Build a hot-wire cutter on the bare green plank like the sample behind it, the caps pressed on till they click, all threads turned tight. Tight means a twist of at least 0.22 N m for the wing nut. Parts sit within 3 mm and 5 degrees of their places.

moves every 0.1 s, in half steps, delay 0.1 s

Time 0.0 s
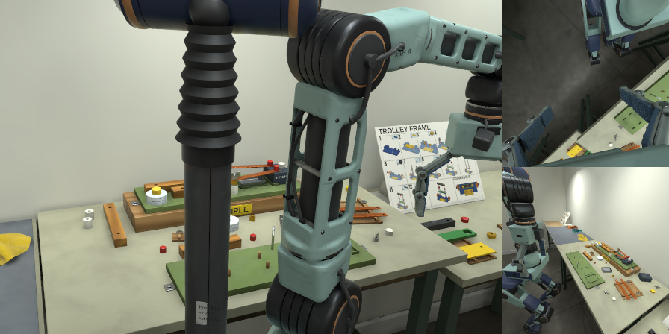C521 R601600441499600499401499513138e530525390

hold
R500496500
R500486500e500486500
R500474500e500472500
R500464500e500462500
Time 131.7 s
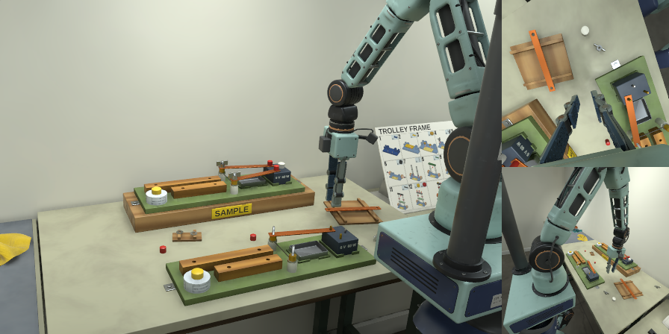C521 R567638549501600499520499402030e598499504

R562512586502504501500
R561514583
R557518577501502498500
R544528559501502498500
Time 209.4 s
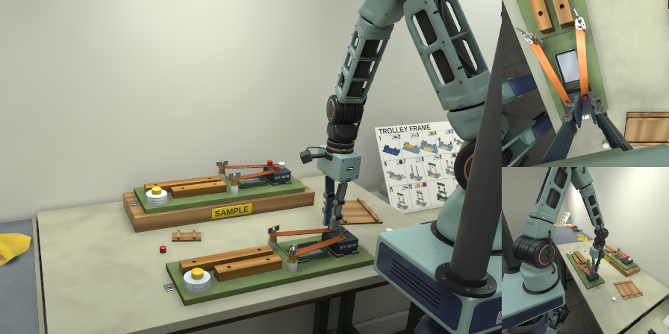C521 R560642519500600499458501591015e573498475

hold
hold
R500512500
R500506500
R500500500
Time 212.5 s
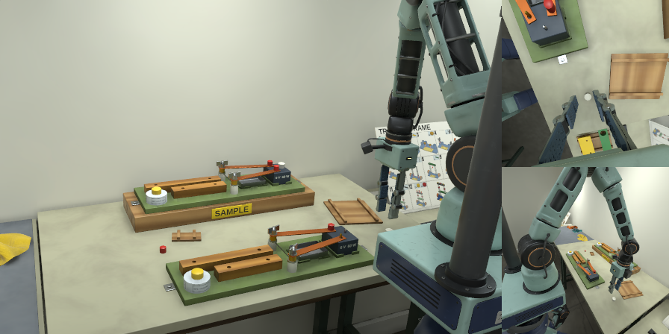C521 R601643543500600498459502591038e588501493

R516524508
hold
hold
hold
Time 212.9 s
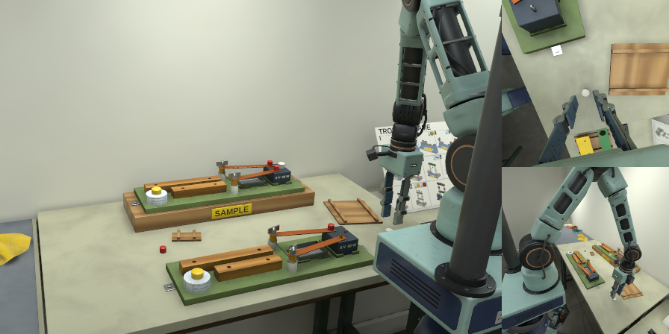C521 R604647544500600499459501591038e589504499

hold
R500520500
R500540500
R500546500
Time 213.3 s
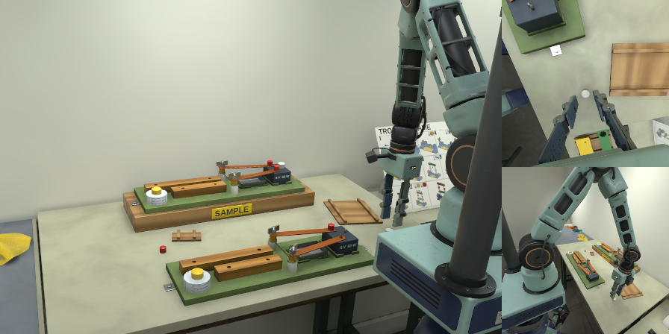C521 R604650544500600499459501591038e589505500

R498538499502500501500
R498522499
hold
hold
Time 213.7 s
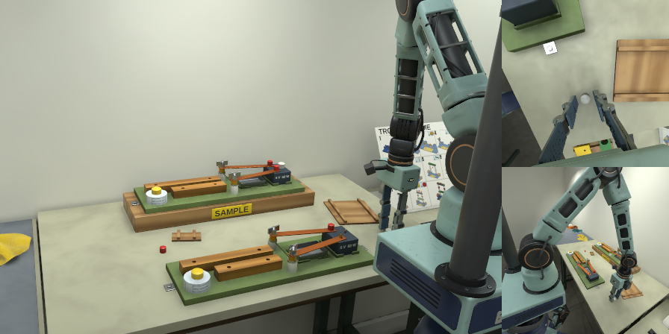C521 R604657544500600499459501591038e590509506

hold
R500500500500500500474
hold
hold
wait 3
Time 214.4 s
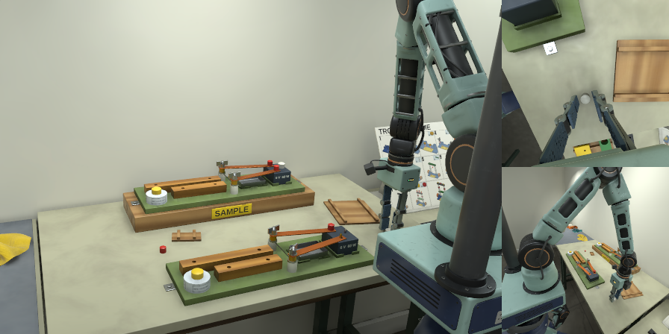C521 R604657544500600499459500591028e590509506

hold
hold
hold
hold
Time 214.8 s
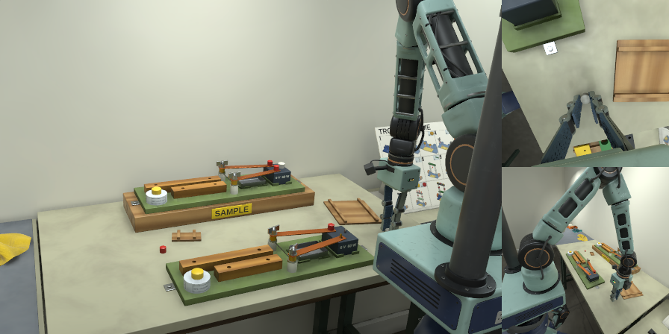C521 R604657544500600499459500591019e590509506

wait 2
R497474496
R488448492
R467438476
R447442459
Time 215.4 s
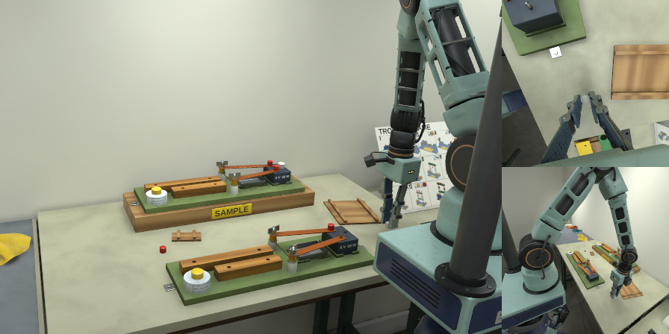C521 R602650543500600500459500591019e589505501

R432452449
R427462445
R425466444
R425468444
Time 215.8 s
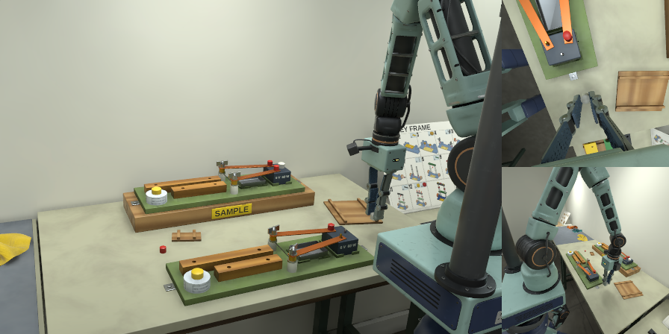C521 R587639531500600500459500591019e585497484

R427472445
R430480448
R445502458
R463520472
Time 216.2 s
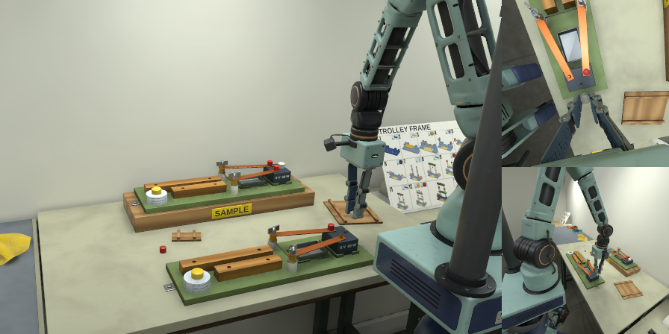C521 R572634520501600500458500591019e584493471

R481518488
R495506497
hold
hold
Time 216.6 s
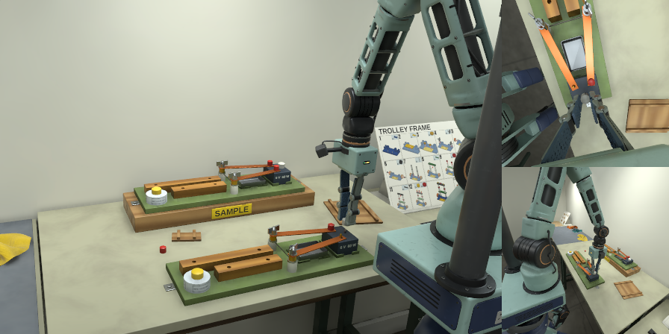C521 R568637517500600499459501591019e581494471

hold
R500508500
R500516500
R500518500
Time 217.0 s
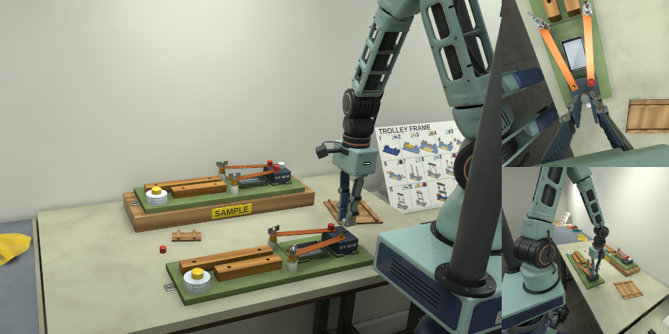C521 R568638517500600499459501591019e580494471

R500516500
R501516498
R500516500
R500510500
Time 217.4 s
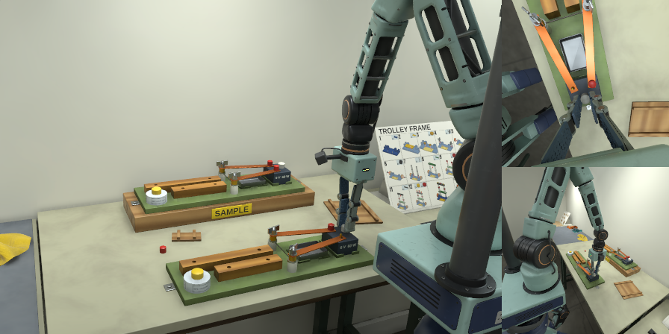C521 R568642517500600500459501591019e577496475

hold
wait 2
R500506500
R500512500
R500518500
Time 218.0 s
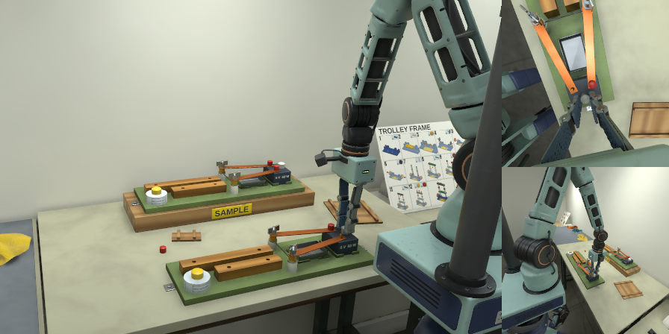C521 R568643517500600500459501591019e577496475

R500522500
hold
hold
R500518500498500499500
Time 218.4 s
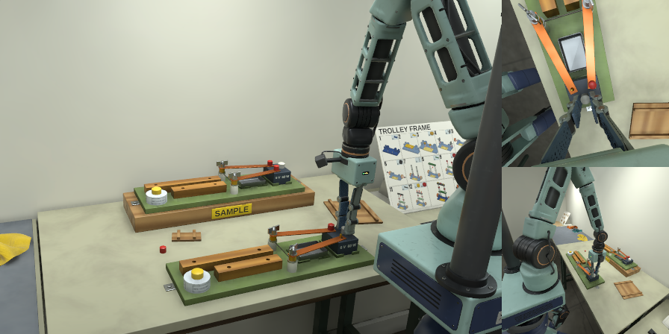C521 R568643517500600500458500591020e577497476

hold
hold
R500506500
R501498498
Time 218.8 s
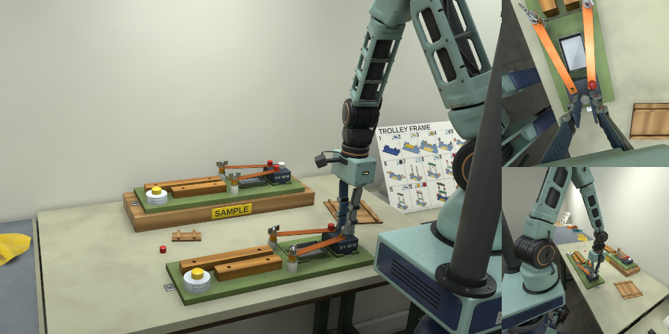C521 R568644517500600499458501591019e577497476

R501496498
hold
hold
R501496498500500500514
hold
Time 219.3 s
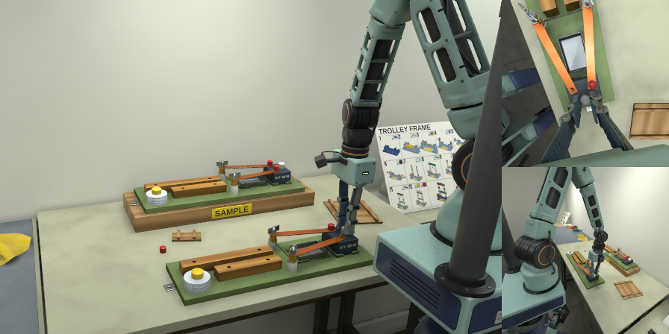C521 R568644517500600499458501591019e577497476

R500496500
hold
hold
hold
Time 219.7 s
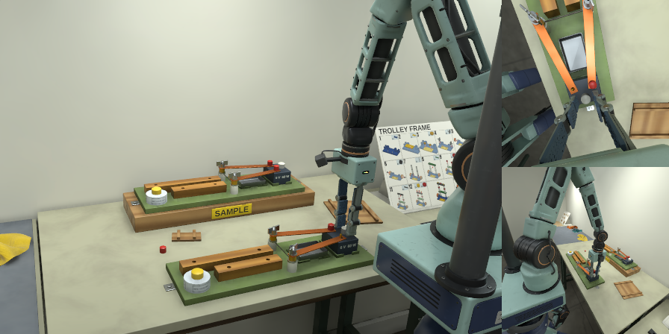C521 R568643517500600499458501591034e577496475

R500474500
R496446500
R468440497500498500500
R437450495500496500500
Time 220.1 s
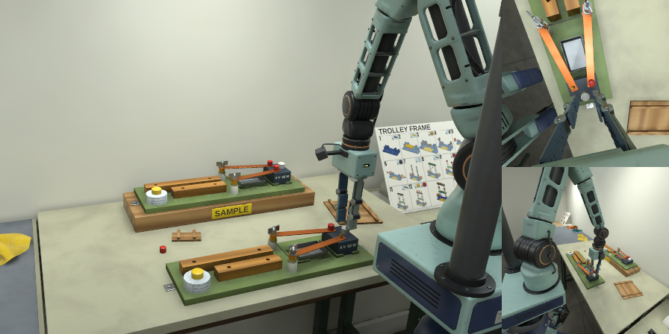C521 R568637517500600499458501591034e581494471

R415472495499494497500
R404496494499494497500e448518487
R395510494500494500500e438524493
R398512493499492502500e444526496
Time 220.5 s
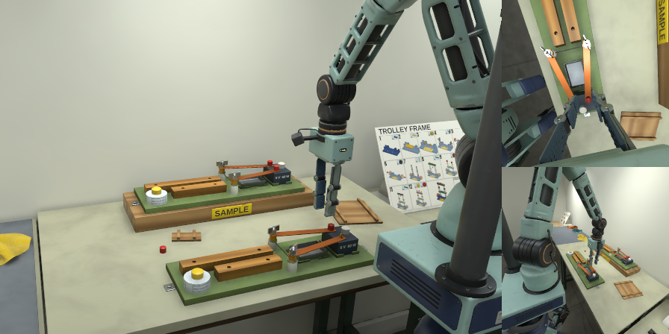C521 R551630516501600499455501589034e576494465

R401510492499492502500e447528498
R400510494501494503500
R400512494501494503500
R398512493499492502500
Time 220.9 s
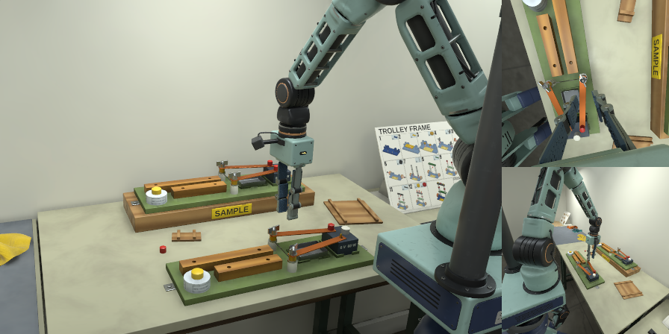C521 R526633514501600499450501586034e561503464

R398512493500492500500
R401510492502494501500
R401510492501494503500
R400510494501492503500
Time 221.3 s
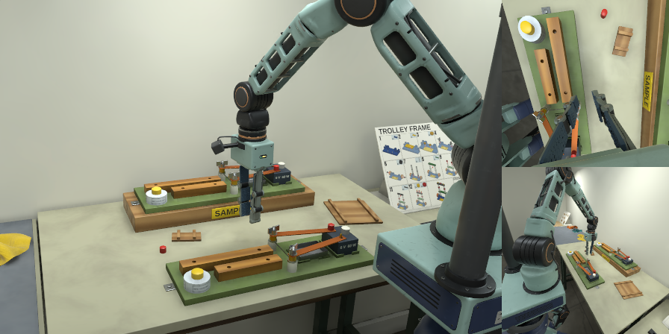C521 R507635513502600500446502584034e552510464

R399512495501492503500
R398512493499494502500
R400512494499494502500
R402512495501494503500
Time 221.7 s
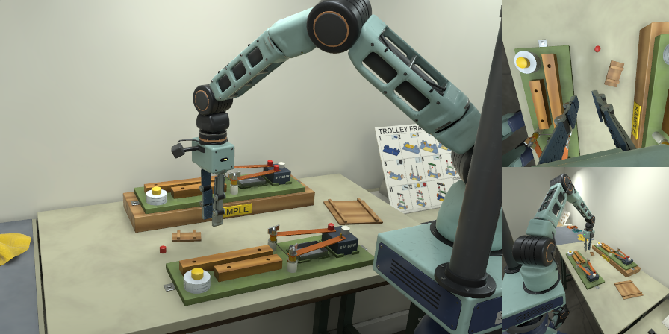C521 R484638511502600499441502581034e541522465

R406518495501494503500
R413524494501494503500
R437536497501496503500
R459540497
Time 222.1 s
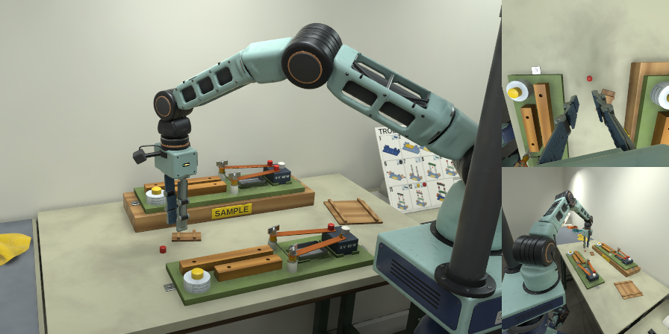C521 R464642510502600500437501578034e531538468

R480526499499498502500
R495508502
hold
hold
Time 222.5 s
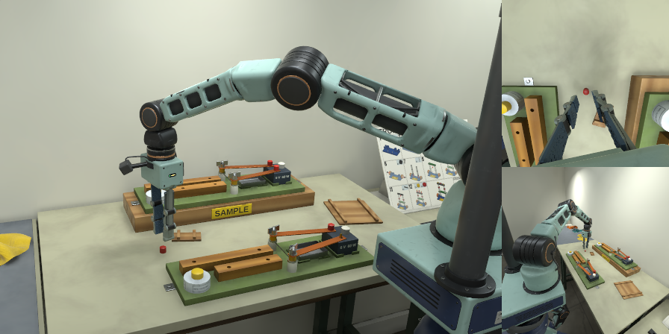C521 R458647510502600499436502577034e528547470

hold
R497520501502500501500
R496540500
R496548500
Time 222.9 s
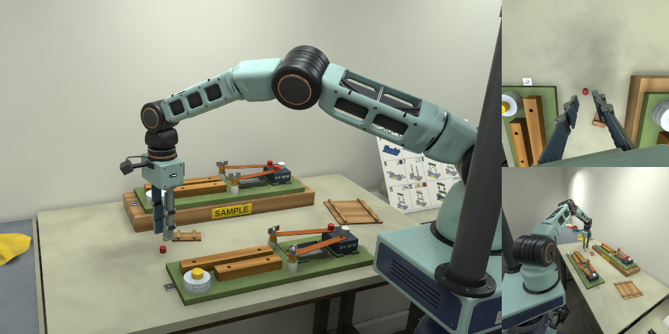C521 R458649510501600500436501577034e528547470

R499538502
R500522500
hold
hold
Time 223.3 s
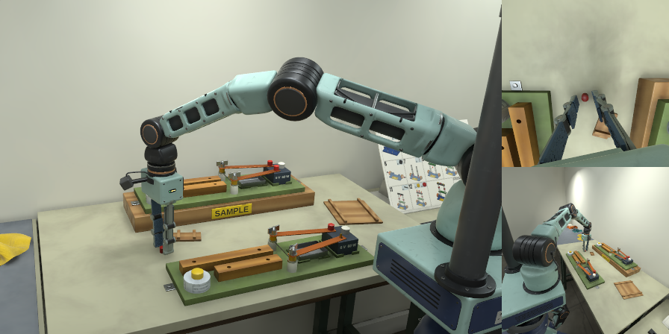C521 R457657510501600500436501577034e527552470

R500500500
R500500500500500500475
hold
hold
hold
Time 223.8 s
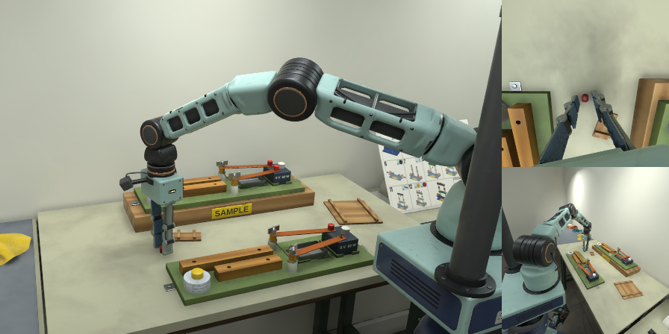C521 R457657510501600500436500577026e527552470

hold
hold
hold
hold
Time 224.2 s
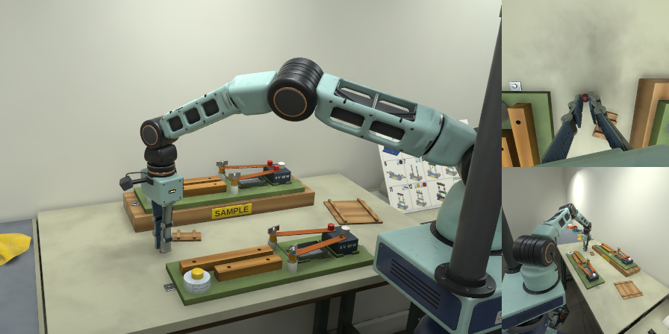C521 R457657510501600500436500577015e527552470

R500472500
R504444500
R530428499
R558432501
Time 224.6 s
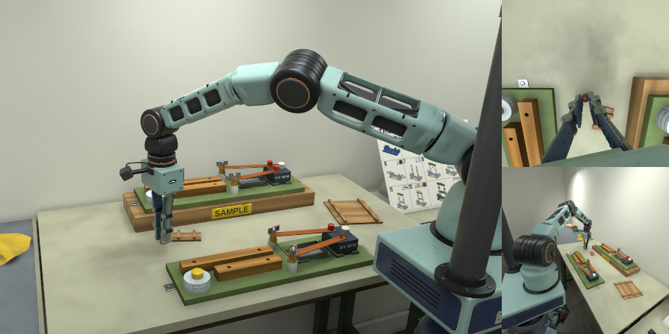C521 R460647510501600500436500577015e530543469

R580448501
R597468500
R602480498e546424481
R606484500e547432483
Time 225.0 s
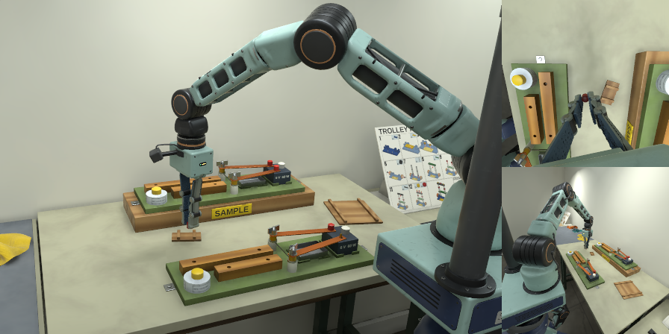C521 R477639510500600500436500577015e537527466

R606484500e550436490
R603484501e552442495
R603486501e554448496
R606486500e555450497
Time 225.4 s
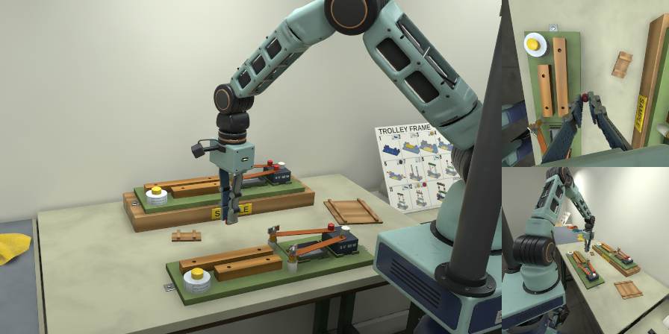C521 R500636510500600500436500577015e549512463

R606484500e557454498
R603484501e559458499
R603484501e561460500
R603484501e561462500
